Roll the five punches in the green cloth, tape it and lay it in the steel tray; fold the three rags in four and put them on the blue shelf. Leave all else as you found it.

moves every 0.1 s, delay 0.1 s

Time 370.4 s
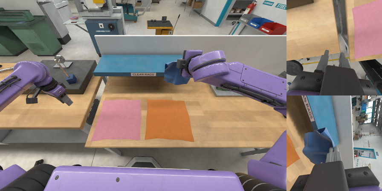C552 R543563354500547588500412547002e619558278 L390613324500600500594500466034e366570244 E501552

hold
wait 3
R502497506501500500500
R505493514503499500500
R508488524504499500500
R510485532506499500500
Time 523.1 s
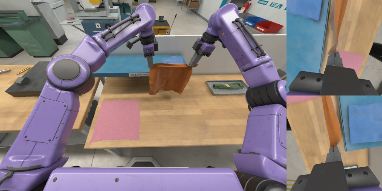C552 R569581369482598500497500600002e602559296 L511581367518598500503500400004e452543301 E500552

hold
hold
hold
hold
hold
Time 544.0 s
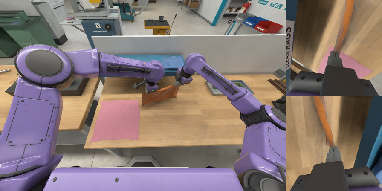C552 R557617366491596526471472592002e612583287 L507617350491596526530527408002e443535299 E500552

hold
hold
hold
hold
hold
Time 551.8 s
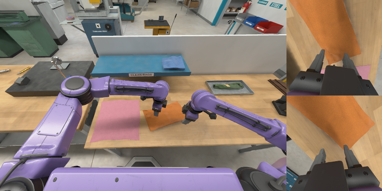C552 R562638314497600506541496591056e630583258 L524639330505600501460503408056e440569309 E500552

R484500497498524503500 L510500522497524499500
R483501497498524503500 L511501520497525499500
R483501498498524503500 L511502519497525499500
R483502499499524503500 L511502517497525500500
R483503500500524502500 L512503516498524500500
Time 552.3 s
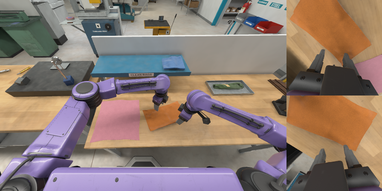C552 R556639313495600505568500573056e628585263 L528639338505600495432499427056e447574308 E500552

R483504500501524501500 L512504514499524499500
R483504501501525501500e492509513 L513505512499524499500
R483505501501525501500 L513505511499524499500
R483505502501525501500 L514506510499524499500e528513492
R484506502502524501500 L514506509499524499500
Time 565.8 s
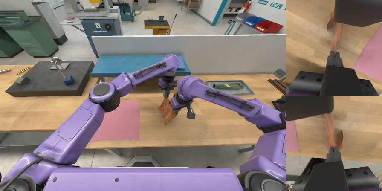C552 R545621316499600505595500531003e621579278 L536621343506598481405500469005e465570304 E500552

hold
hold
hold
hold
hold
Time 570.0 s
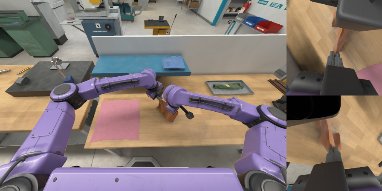C552 R546628321531592525563460567003e611582289 L525627340544589513438540433004e421576306 E500552

R479519484505500495500e477494520 L479520484505501495500
R480520484505499495500e475494520 L480521485505501495500
R480521485505500495500e473497520 L480522485505500495500
R480522485505500495500e470493521 L480522485505500495500
R481522485505500495500 L480522485505500495500
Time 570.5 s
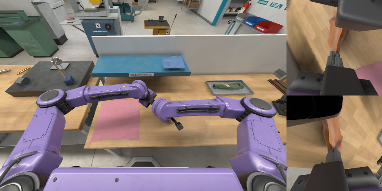C552 R538635315537588531560452564003e601580297 L518634335549585518440548436004e409581301 E500552

R481522485505500496500 L481521485505500495500
R481522485504500496500 L481522485505500496500e475518482
R482522485504500496500 L482522485504500496500
R482523485504500496500e463500515 L482523485504500496500
R482523485504499496500e459497514 L482523485504500496500
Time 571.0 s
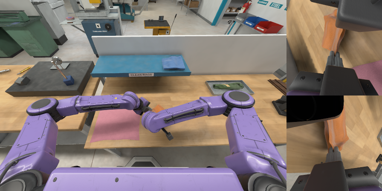C552 R530645309543583537557444560003e587580304 L510644329555580524444556440004e399588295 E500552

R482522485504500496500 L483523485504500496500
R485519487504500497500 L485519487504500496500
R489515490 L489515490
R494510494 L493510494
R497505497
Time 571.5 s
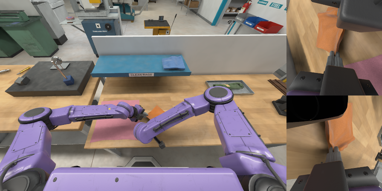C552 R525652304546579541554439557003e575579307 L504651324558577527446561442004e393592288 E500552

R499502499500500500500 L499502499
hold
R500500499
hold
hold
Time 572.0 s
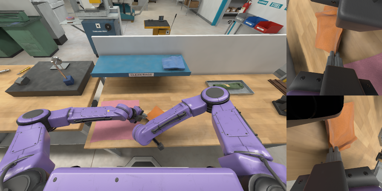C552 R525652304546579541554439557003e574579307 L504652324558577527446561442004e392593288 E500552

hold
R502491502499499500500 L501491502
R503482505499498500500 L501481503500499501500
R505468509498497501500e517480498 L502468506499497501500e501485506
R506459512498496501500e523476496 L503458508498496502500e502482508
R507452515499494501500e525474494 L502452510499494501500e503487506
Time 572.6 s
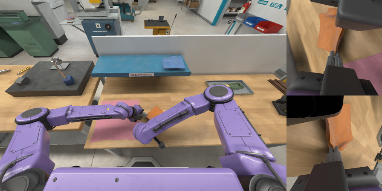C552 R525646306544580541553440560003e578574307 L504646325557577528447561441004e393589289 E500552

R507450519500492500500 L501449511500492501500e502476508
R506449522501489499500e522466491 L499449512501489500500e501474507
R504449524502487498500 L498449513502487499500e502472507
R504450525503486498500 L497450514502486498500e502477505
R503450527503486498500 L496450514503486498500
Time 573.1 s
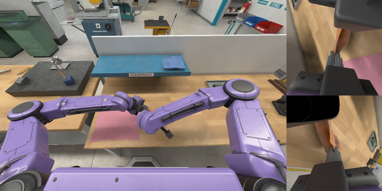C552 R528627313538580547545440566003e588564303 L504626329553577535455561435004e393580292 E500552

R503450528504486498500 L495450515503486498500
R501450528504486498500 L495450516503486498500
R500450528505487497500e517483489 L494450517505486498500e503476504
R498450529507487497500e512484490 L493451517506487498500e502478503
R496450530509488497500e510486492 L492451518508488498500e501480501
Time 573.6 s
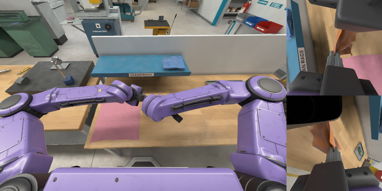C552 R528607324531576557531436570003e595557299 L502607336547574548469565431004e394570293 E500552

R495451531510489497500e507493495 L491450519509489497500e501480499
R494451531510489497500e505499497 L491451520510489497500e501481500
R493451531511489497500e503503499 L490451520511489497500e501481499
R493451531511489497500e502506500 L490451521511489497500e501480499
R493451532511489497500 L490451521511489497500e503481499
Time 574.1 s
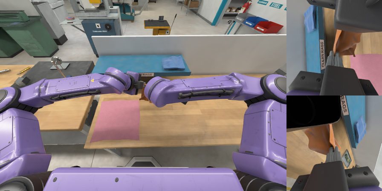C552 R526588336523567570517426565003e597556298 L499588343541565564482574436004e394563293 E500552

R492453534511489497500 L489452523510489497500e505483500
R492455536511489498500 L489455526510488497500e506484501
R491459540511489498500 L489458531511489498500e506488502
R491462543511490499500 L489462534511490499500e507490503
R490467547512491499500 L489466537511491499500e508494504
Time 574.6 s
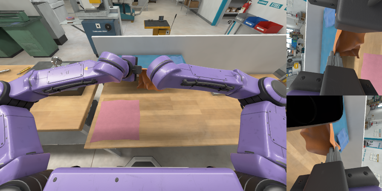C552 R522571350514556581506418556003e595562300 L495570353533554578494583445004e397557293 E500552

R490471549512492500500 L489470539511492499500e509496505
R489475551512492500500 L489474542511492499500e509499506
R490477552512492500500 L490477544511493499500e510501507
R491482553511493499500 L491481546510494500500e511503508
R493486554509495500500 L492485549509495500500
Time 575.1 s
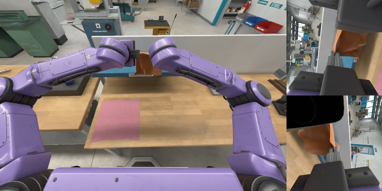C552 R518559371505543590500410543003e591567302 L490558371524541588500591458004e400556296 E500552

R494491555507497500500 L494490551507497500500
R495495555506498500500 L495494553505499500500
R496498555505499500500e483499506 L497498554504500500500e518506511
R497500555505499500500e480500507 L498500555504500500500e521508512
R498501555504499500500e478500507 L498501556504500500500e524508513
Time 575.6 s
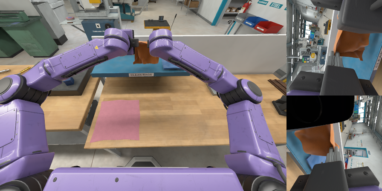C552 R517557391503537593499407537003e584566305 L488555389521535591501593464004e407558300 E500552

R499502555504499500500e475499507 L499502556504500500500e525507512
R498503555504499500500e473498507 L498504555504500500500e528506512
R498506554504500501500e469498506 L498506554504500500500e530506512
R498511553e466498506 L498511553e532507510
R498516550e463498505 L498515550e535507510
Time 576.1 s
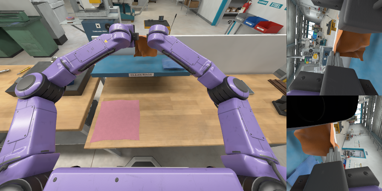C552 R516558414503532595499405533003e573565308 L488557413521531593501595468004e418560305 E500552

R498516542502500500500e465500503 L499517542
R499515532 L499514532
R499509519 L500510519
L500505509
hold
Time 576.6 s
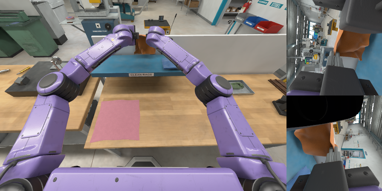C552 R515563426503531595499405531003e563565308 L487561425521530593501595469004e428561307 E500552

hold
hold
hold
hold
hold
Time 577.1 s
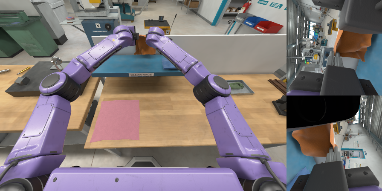C552 R515563427503531595499405531003e562565308 L487562426521530593501595469004e428561307 E500552

hold
R500500500
hold
hold
hold
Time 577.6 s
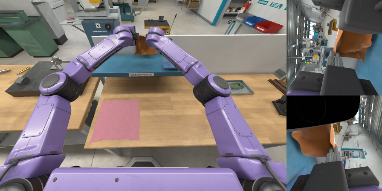C552 R515563427503531595499405531003e562565308 L487562426521530593501595469004e428561307 E500552

hold
hold
hold
hold
hold
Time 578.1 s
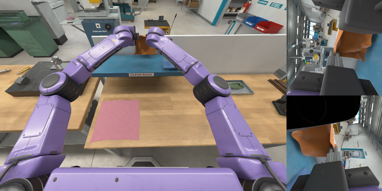C552 R515563427503531595499405531003e562565308 L487562426521530593501595469004e428561307 E500552

hold
hold
hold
hold
R500500500 L500500500
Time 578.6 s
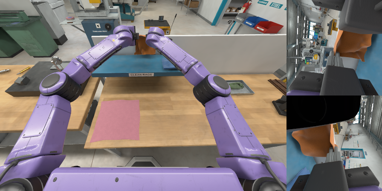C552 R515563427503531595499405531003e562565308 L487562426521530593501595469004e428561307 E500552

R500503502 L499504503
R500508505 L499509505
R500515504500499500500 L499516505
R501520500 L499521501
R501521492 L500521492
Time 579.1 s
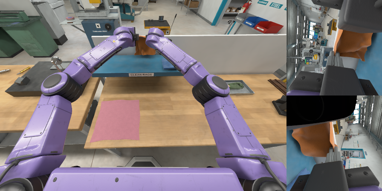C552 R515567428502531595499405531003e562566308 L487566427521530593501595469004e429563307 E500552

R502518483 L500518483
R502513475 L501514475501500500500e474511496
R501511471e529514498 L500511472
R501510471 L500511471
R501511472 L500511472
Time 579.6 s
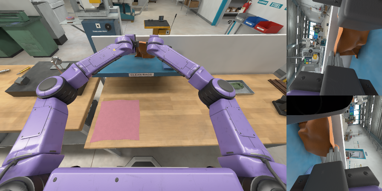C552 R516573419501531595498405531003e572571308 L487572419521529593501595470004e419567306 E500552

R501513473 L500514473
R500516474 L500516474
R500517474 L499518474
R499518475e516515495 L499519475e482512495
R499519475e514515495 L499519475e483513495
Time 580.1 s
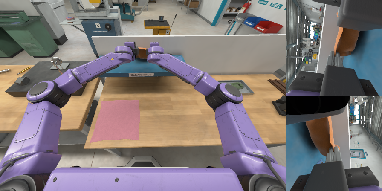C552 R516579409501531595498405531003e580575306 L487578408521529593501595470004e411570303 E500552

R499519476499501500500 L499519476499500500500e486514494
R499520476 L499520476e487512494
R499521476498500500500 L499520477498500500500
R499521476498500500500 L499521477498500500500
R499521477497500500500 L499521477497500500500
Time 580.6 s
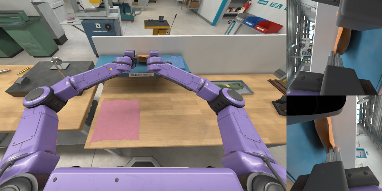C552 R515586401502532595499405532003e585581304 L487586400521530593501595469004e406575301 E500552

R500522477497500500500 L499522476497500500500
R499521477496500500500 L499521477496500500500
R500517479496500500500 L499518480496500500500
R500513483e505508497 L499513484
Re503506498 L499508490498500500500
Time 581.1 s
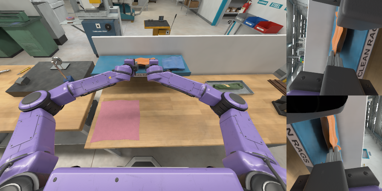C552 R515594392501536593499407536003e589584302 L486594391521535591501593464004e402577298 E500552

R500504495
R500501499499500500500 L500501498499500500500
hold
hold
hold
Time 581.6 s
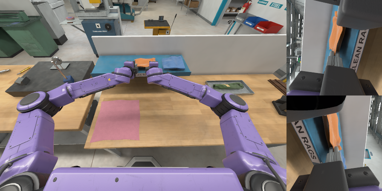C552 R515595390501537593499407537003e589584302 L486595389521536591501593463004e401577298 E500552

R500499500500501500515 L500500500500500500514
L500499500
hold
R500499499500500500500
hold
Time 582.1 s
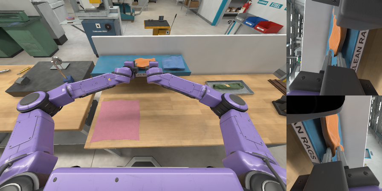C552 R515595390502538593499407538018e589584302 L486594389521536591501593463018e402577298 E500552

hold
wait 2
R500499496 L499499496
R500497491 L498497491
R500495484 L496495484
R499493479 L495494479
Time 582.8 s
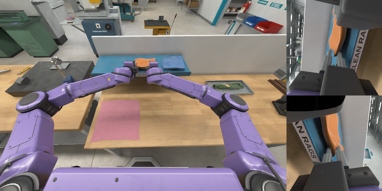C552 R515595388502538593499407538018e590584302 L486594388521536591501593463018e400577297 E500552

R499493476e506503497 L494494476
R499493474e505504497 L494493475
R499493474e505504497 L494493475
R500493475e506501497 L494493476
R500494479e503501498 L495494479
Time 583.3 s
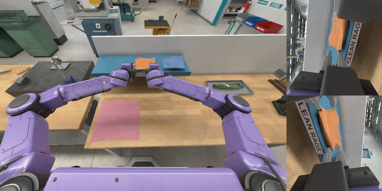C552 R515592379502538593499407538018e592585301 L484591379522536591501593463018e395576294 E500552

R500495483 L496496483
hold
R500499495 L499499495
hold
hold
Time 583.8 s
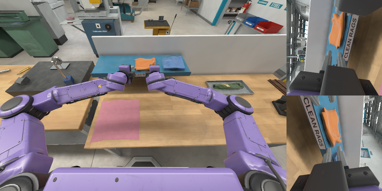C552 R515590374502538593499407538018e593585300 L483590373522536591501593463018e393575292 E500552

hold
R500498501499500500497 L496501497498497498524e501505500
R500496503499499500500 L492503494495493497500
R501494506498499500497 L487506489492489494500
R501492508497499500500 L484508486490485492500
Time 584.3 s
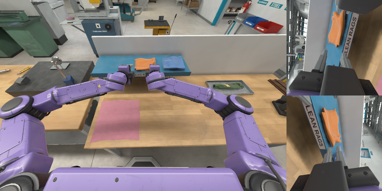C552 R515590375501539592499408539012e593584300 L481591372518539590506591459042e393576292 E500552

R501491509497499501497 L482510483488483491500
R501491510497498501500 L480510482487482491500
R501491510497498501497 L480510482486481491500
R502491511496498501500 L480510481486481490500
R502492511496498500507 L480511482486481490500
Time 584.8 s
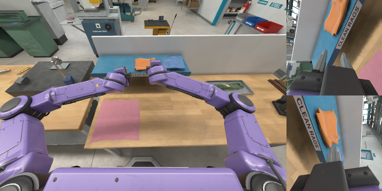C552 R515586379499543590499410543000e593581301 L473595365503553585528581449042e393575292 E500552

R501493511496498500500 L480512482486481490500e500500500
R501493512497499500500 L481514484486481490500
R501494513497499501500 L482515485486481491500
R502495516497499501500 L483517487486481491500
R502497517496499500500 L484519489486481491500
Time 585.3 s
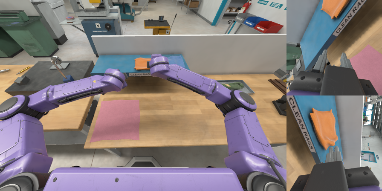C552 R516583384498547588498412547004e592578302 L466599359491568573551566445042e392574292 E500552

R502498518e491497504 L485522491487481490500
R502499519497500500500e490498504 L486524492487481490500e501501501
R501500520497500500500e490499504 L487525493487481490500e500504500
R502500521497500500500 L487525493486482490500e501506500
R502501521497500500500 L488525493486482490500
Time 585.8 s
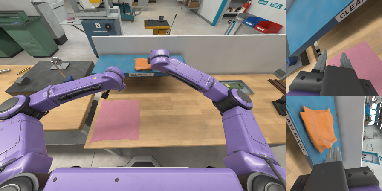C552 R516584392497551586498414551004e588578303 L460610355484582555574546452042e392575292 E500552

R501501520497500500500 L488525493486482490500
R502502519497500500500 L489525493486481491500
R501502517497500500500 L490525493486481491500
R502503515497500500500e491500503 L491526494487481490500
R502504513 L492528495487482490500
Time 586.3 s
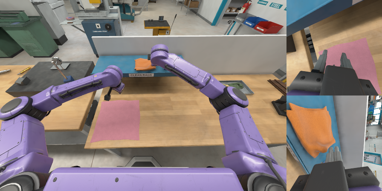C552 R517585399498555584498416555004e584577305 L456620353484592536589530464042e392577292 E500552

R501506510498500500500 L493531495487482490500
R501508508 L494533496486482490500e500512499
R501510505499500500500 L495536497486482490500e502514500
R501511503499500500500 L497537498486481490500e504516501
R501512501 L498537498487481490500
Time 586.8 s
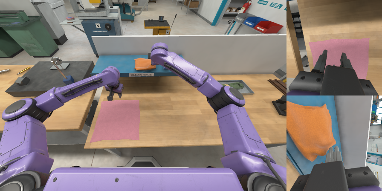C552 R517587402498556582498417556004e582577306 L454632352491598515598512484042e393580292 E500552

R501512499499500500500 L499536498488482491500
R501510499 L499531498489485492500
R501508499 L499524498492488493500
L500515499
L500507499498496498500
